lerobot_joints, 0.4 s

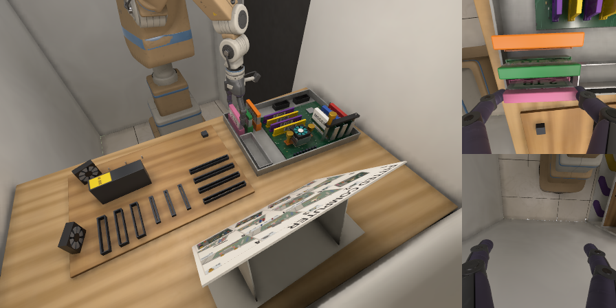R joints 152 4 -145 69 -85 71 36, 404 -245 379, 0 0 -100, 0 100 0, 126, tips 0 -74 146, 0 74 147. L joints 8 127 -145 126 37 9 -34, -146 521 76, 0 1 -100, 6 100 1, 93, tips 0 57 146, 0 -53 146. Torso joints 481. Base. Camera 139 1097 602, -26 -59 -76, -90 44 -3
{"right_j1.pos": 152.5, "right_j2.pos": 3.9, "right_j3.pos": -144.9, "right_j4.pos": 69.2, "right_j5.pos": -85.0, "right_j6.pos": 70.9, "right_j7.pos": 35.6, "right_grip.pos": 100, "right_thumb_x.pos": 0.0, "right_thumb_y.pos": -74.4, "right_thumb_z.pos": 146.1, "right_index_x.pos": 0.0, "right_index_y.pos": 73.7, "right_index_z.pos": 146.7, "left_j1.pos": 8.0, "left_j2.pos": 127.4, "left_j3.pos": -144.8, "left_j4.pos": 126.3, "left_j5.pos": 36.5, "left_j6.pos": 8.8, "left_j7.pos": -34.3, "left_grip.pos": 74, "left_thumb_x.pos": 0.0, "left_thumb_y.pos": 56.7, "left_thumb_z.pos": 145.6, "left_index_x.pos": 0.0, "left_index_y.pos": -52.6, "left_index_z.pos": 146.1, "t1.pos": 480.8, "forward.pos": 0.0, "left.pos": 0.0, "turn_left.pos": 0.0}

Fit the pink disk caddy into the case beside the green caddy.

{"right_j1.pos": 152.4, "right_j2.pos": 3.6, "right_j3.pos": -145.4, "right_j4.pos": 68.8, "right_j5.pos": -84.8, "right_j6.pos": 71.2, "right_j7.pos": 35.3, "right_grip.pos": 100, "right_thumb_x.pos": 0.0, "right_thumb_y.pos": -74.4, "right_thumb_z.pos": 146.1, "right_index_x.pos": 0.0, "right_index_y.pos": 73.6, "right_index_z.pos": 146.7, "left_j1.pos": 7.2, "left_j2.pos": 128.2, "left_j3.pos": -144.3, "left_j4.pos": 126.8, "left_j5.pos": 36.5, "left_j6.pos": 9.5, "left_j7.pos": -34.3, "left_grip.pos": 62, "left_thumb_x.pos": 0.0, "left_thumb_y.pos": 14.2, "left_thumb_z.pos": 140.5, "left_index_x.pos": 0.0, "left_index_y.pos": 7.4, "left_index_z.pos": 129.6, "t1.pos": 480.7, "forward.pos": 0.0, "left.pos": -0.1, "turn_left.pos": 0.0}
